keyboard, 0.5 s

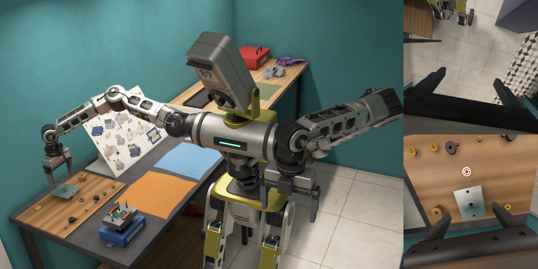R -627 878 1324, 0 100 0, -41 0 -91, 94. L 172 635 763, 0 100 0, 89 0 -46, 110. Base. Camera 970, -3 47 88, 100 7 0

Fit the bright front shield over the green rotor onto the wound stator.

R> a4 f42 w3
